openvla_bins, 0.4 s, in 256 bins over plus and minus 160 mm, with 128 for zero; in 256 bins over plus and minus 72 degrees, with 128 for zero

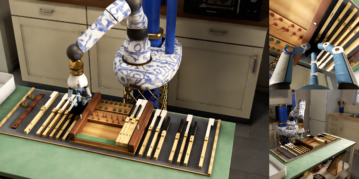R -253 55 1875, 0 85 53, -96 -15 24, 25, tips 0 -21 146, 18 10 146, -18 10 146. Base. Camera 1197, 1 -83 -55

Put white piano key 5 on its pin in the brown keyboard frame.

64 121 150 131 127 128 45 128 128 128 128 128 128 128 128 128 128 128 128
